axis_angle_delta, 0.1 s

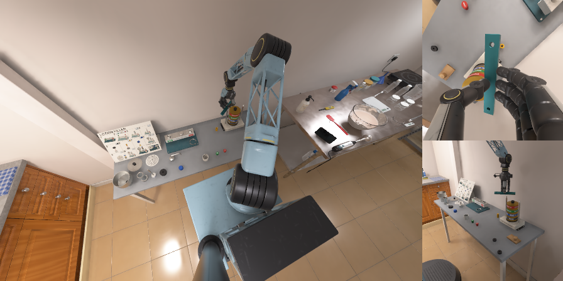R 780 -302 319, 1 0 -100, 81 58 0, 9, tips 0 -17 174, 30 16 177, 0 15 177, -30 15 177. Camera 3 176 1201, 48 -20 -85, -39 -92 0

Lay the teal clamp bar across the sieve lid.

position: -0.7 -2.8 -0.2; rotation: 0.00 0.00 -1.00 11.5; gripper: 0.0; thumb: 0.0 1.3 -0.6; index: 0.0 -0.4 -0.1; middle: 0.0 -0.5 -0.2; ring: 0.0 -0.4 -0.1
